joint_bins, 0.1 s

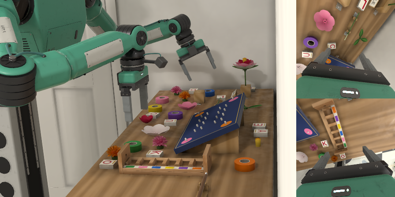R joints 56 49 -68 123 -111 97 -111, 458 -203 197, 0 0 -100, 0 -100 0, 110. L joints -4 53 1 122 45 -86 138, 485 440 171, 38 4 -93, 84 40 36, 97. Torso joints 757. Base. Camera 972 -1443 578, -35 90 -25, 94 34 -8

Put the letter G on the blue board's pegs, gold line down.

128 128 128 128 128 128 128 255 118 125 141 123 127 135 130 159 128 128 128 128
